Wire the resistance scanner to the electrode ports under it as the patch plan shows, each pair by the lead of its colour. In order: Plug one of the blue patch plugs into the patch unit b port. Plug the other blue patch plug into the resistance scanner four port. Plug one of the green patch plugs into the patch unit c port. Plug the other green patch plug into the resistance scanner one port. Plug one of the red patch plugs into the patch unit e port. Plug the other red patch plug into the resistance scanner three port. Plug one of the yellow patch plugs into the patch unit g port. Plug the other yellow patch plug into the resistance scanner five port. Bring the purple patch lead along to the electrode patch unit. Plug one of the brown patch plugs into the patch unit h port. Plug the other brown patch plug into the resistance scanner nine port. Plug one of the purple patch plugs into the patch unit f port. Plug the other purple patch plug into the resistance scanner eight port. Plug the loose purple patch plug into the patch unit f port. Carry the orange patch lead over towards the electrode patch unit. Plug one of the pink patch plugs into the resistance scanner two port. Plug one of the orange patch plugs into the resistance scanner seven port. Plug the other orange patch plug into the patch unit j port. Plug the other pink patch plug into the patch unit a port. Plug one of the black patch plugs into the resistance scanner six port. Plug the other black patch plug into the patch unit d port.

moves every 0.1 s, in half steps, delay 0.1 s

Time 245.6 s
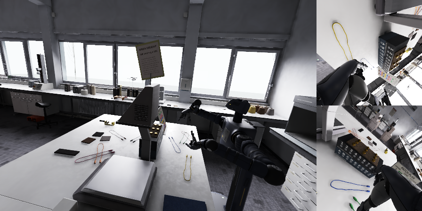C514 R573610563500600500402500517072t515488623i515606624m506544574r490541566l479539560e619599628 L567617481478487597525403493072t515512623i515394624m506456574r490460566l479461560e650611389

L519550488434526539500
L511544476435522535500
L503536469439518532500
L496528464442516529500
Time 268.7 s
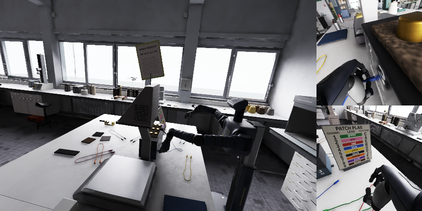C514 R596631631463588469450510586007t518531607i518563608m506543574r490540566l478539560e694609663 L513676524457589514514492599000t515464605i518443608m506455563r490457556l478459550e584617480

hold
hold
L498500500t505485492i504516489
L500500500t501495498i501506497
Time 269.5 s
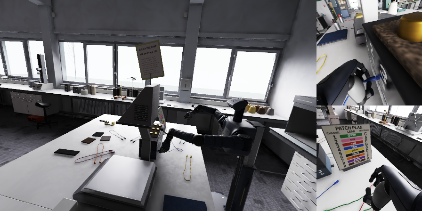C514 R595632631464588469450510586007t518531607i518563608m506543574r490540566l478539560e694609663 L514676524457589514514492599003t515466606i518441609m506455563r490457556l478459550e584617479

L553484491t500502500
L580474484t500500499i499497500m500500501r500501501l500500501
L596466483500502500500t501499499m500501505r500502504l501502503
Re500502500 L598462491498510502500t502500500i500499499m500502507r500501503l500501504e502458453
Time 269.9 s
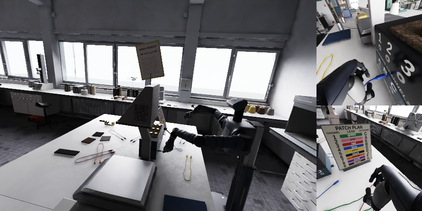C514 R595632631464588469450510586007t518531607i518563608m506543574r490540566l478539560e694609663 L525673522457589514515492599008t515469606i518438609m506455563r490457556l478459551e583614470

L572452518493528505500t502500501m500502508r500502506l501502504e502446479
L541446550489544506500m500500506r500501504l501501505
L524456579491548506500m500500504r500500504
L517472598492546503500r500500502l500499503
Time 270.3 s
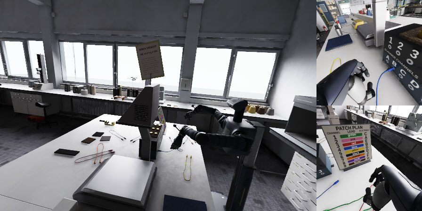C514 R596632631464588469450510586007t518531607i518563608m506543574r490540566l478539560e694609663 L540663526457588519534496594007t517469606i518437608m506457572r490460562l479461556e584604465

L515486607496540501500r500500502l500500502
L516496611500536500500r500500502
L516500611500534500500m500499501r500500502
L518500611500532500500e508518568
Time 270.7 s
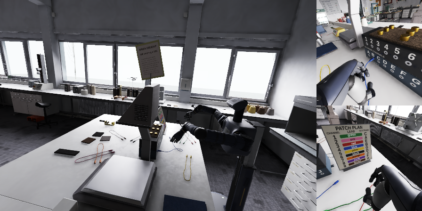C514 R595632631464588469450510586007t518531607i518563608m506543574r490540566l478539560e694609663 L544659549463588528561500579007t517469606i518437608m506457573r490459565l478461559e584602477

L518498611502532502500e510524565
L515500609502534502500e511538561
L515502609500536500500e514552556
Re498506500 L515512607500536500500e518554556
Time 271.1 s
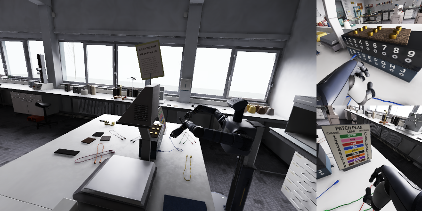C514 R595632631464588469450510586007t518531607i518563608m506543574r490540566l478539560e694609663 L548659573471588537579500562007t517469606i518437608m506456574r490459566l478461559e586607492

L511534598502544500500e516546544
L508556582502550502500
L506558558502544502500
L502546536502534500500e504538501
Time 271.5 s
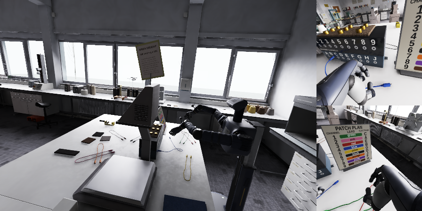C514 R595632631464588469450510586007t518531607i518563608m506543574r490540566l478539560e694609663 L551666595484589543594500533007t517469606i518437608m506456574r490459566l478461559e590617502

L499526516502518500500
hold
hold
L502500498
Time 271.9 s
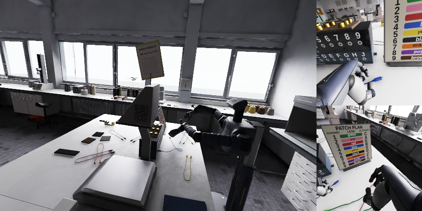C514 R595632631464588469450510586007t518531607i518563608m506543574r490540566l478539560e694609663 L552672600491588546598500518007t517469606i518437608m506456574r490459566l478461559e591622503

L498506500t500503500i499497500
L481528518500504500500
L466552535500508500500
L475552533500506500500
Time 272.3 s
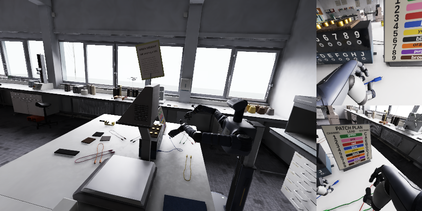C514 R595632631464588469450510586007t518531607i518563608m506543574r490540566l478539560e694609663 L550674602492588546598500517010t517471606i517435608m506456574r490459566l478461559e592623504

L491542520
L499528506
L500520500
L500512500
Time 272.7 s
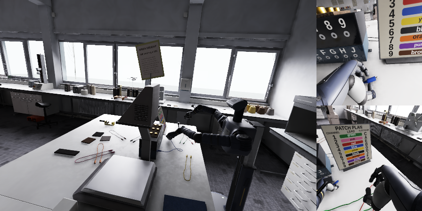C514 R595632631464588469450510586007t518531607i518563608m506543574r490540566l478539560e694609663 L547684607494588546599500515011t517471606i517434608m506456574r490459566l478461559e596628511

L500506500
hold
hold
hold
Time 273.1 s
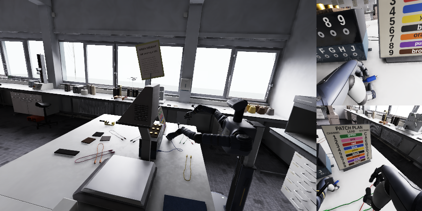C514 R596632631464588469450510586007t518531607i518563608m506543574r490540566l478539560e694609663 L547685607493588547599500515011t517471606i517434608m506456574r490459566l478461559e596629511

Lt500496500i500504500
Lt500495500i501505500
hold
Li501505500
Li500505500
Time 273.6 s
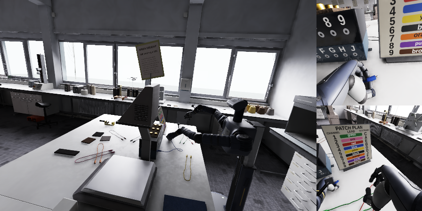C514 R595632631464588469450510586007t518531607i518563608m506543574r490540566l478539560e694609663 L547685607493588547599500515005t518467606i518438608m506456574r490459566l478461559e596629511

Lt499499500i500505500
Lt500501500i500501500
L500500500t501497498i501503498m500500498r500500498l501499499
L502490500t501493496i501506496m500500497r500500497l501500497
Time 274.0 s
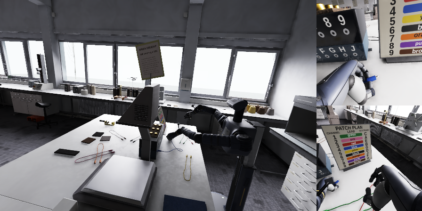C514 R595632631464588469450510586007t518531607i518563608m506543574r490540566l478539560e694609663 L547685607493588547599500515003t518467606i518442608m506456574r490459566l478461559e596629511

L500478500m500500497l501500497
L500460500t500496499i501505498m500500497r500500497l501500497
L500452500t500498500i501504499m500500497r500500497
L500468500m500500497l500500498
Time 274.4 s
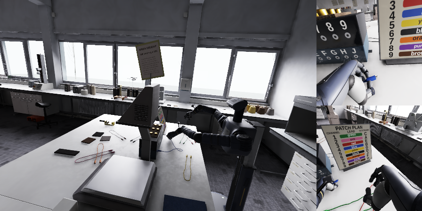C514 R595632631464588469450510586007t518531607i518563608m506543574r490540566l478539560e694609663 L547681607493588547599500515001t518465605i519443607m506456571r490459563l479461556e595626510

L500488500t500497499m500500497r500500497l500500498
L500498500m500500497l500500498
hold
L500496498500498500500m500500497r500499498l500499499
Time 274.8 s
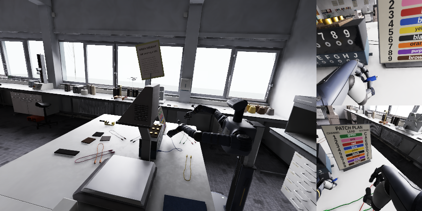C514 R595632631464588469450510586007t518531607i518563608m506543574r490540566l478539560e694609663 L547677607493588546599500515002t518466606i519443608m506456567r490460559l479461554e595624510

L500476488500488500500
L500452476500476500500
L498428456502462498500m500499499r500499499l500499499
L497418436501450496500t500495498i500505497
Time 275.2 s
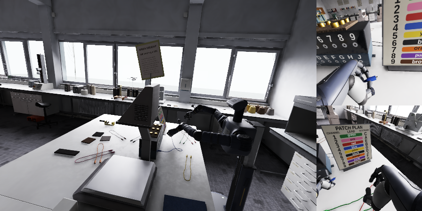C514 R595632631464588469450510586007t518531607i518563608m506543574r490540566l478539560e694609663 L547672604489588546597500524002t518466606i519443608m506456564r490459558l478460553e594621509

L496436409501448496500i501506497r500499499l500499499
L493466390502452498500t501494497i501507496m500500499r499499499l500499499e473486440
L489484380502456498500t501493496i501508496e473502428
L489492378501456496500t501492496i501508496e477504427
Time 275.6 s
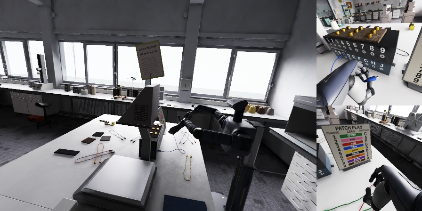C514 R596632631464588469450510586007t518531607i518563608m506543574r490540566l478539560e694609663 L545658586475588541582497557002t517466606i519443608m506455563r490458557l478458551e589614500

L491494378501456496500e480488431
L491494380501456496500t501491496i502509495e482478432
L490490388501452496500e490468445
L490488400501448496500e496452464
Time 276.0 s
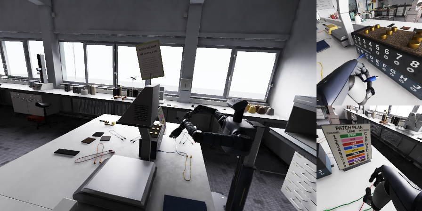C514 R595632631464588469450510586007t518531607i518563608m506543574r490540566l478539560e694609663 L543657559465588533560494580001t518465606i519443607m506455563r489457556l478458551e585612485

L488486421499442494500e503448491
L480484447499442492500e505468519
L465492476499462494500
L453500498500484498500t501492496i501508496r500499499
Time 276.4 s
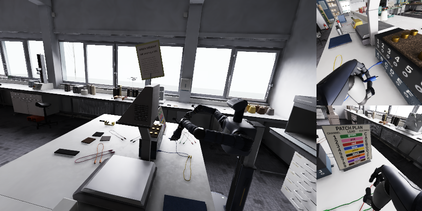C514 R595632631464588469450510586007t518531607i518563608m506543574r490540566l478539560e694609663 L539654541458589518523492597001t518465606i519443608m506455563r489457556l478458551e585604482

L446502505500494500500t501491496
L448502507t501492496
L459502507t501491496
L471502507i501509495
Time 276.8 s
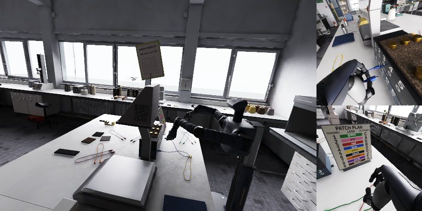C514 R595632631464588469450510586007t518531607i518563608m506543574r490540566l478539560e694609663 L528654542458590514515492599001t518465606i519443608m506455563r490457556l478458551e586604489

L485500505t501492497i501508496
Lt501495498i501505498
Lt501496498i501504498
Lm500500501
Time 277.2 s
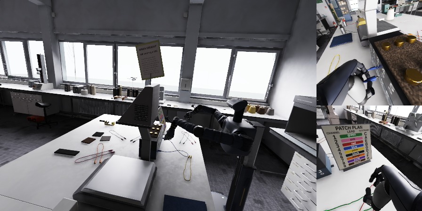C514 R595632631464588469450510586007t518531607i518563608m506543574r490540566l478539560e694609663 L524654543458589514515492599001t518465606i518443608m506455563r490457556l478458551e587605492

Lr500500501
hold
hold
L494500499
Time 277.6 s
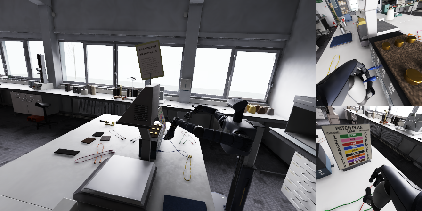C514 R595632631464588469450510586007t518531607i518563608m506543574r490540566l478539560e694609663 L524654543457589514515492599002t518466606i519443608m506455563r490457557l478458551e587605492

L488498500
L486498502
L489500504
L490500502
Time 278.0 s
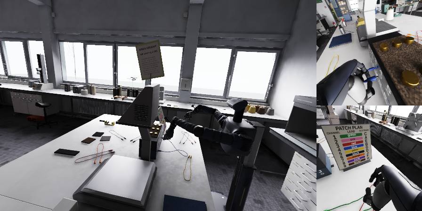C514 R595632631464588469450510586007t518531607i518563608m506543574r490540566l478539560e694609663 L522654543457589514515492599002t518466606i519443608m506455563r490457557l478458551e587605493

L492500501
L494498501
hold
hold
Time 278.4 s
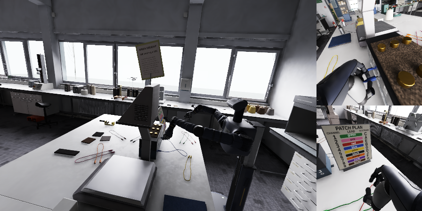C514 R595632631464588469450510586007t518531607i518563608m506543574r490540566l478539560e694609663 L520654544457589514515492599002t518466606i519443608m506455563r490457557l478458551e588605495

L500500498
Lt500495498i501506497r500501500l501501501
L498500500t501492497i502509495
L494500501t501490496i502510494
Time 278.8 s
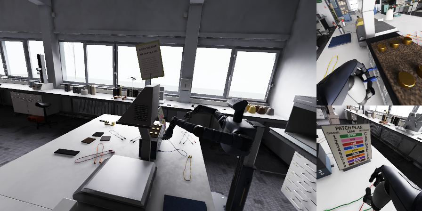C514 R595632631464588469450510586007t518531607i518563608m506543574r490540566l478539560e694609663 L520654544457589514515492599002t518466606i519443608m506455563r490457557l478459551e587605495

L492500501r500500499l500499500
L488500502t502488494i502512493
L486500502t502486493i502514491m500500499r500499499l500499499
L484500503t504484491i504516490
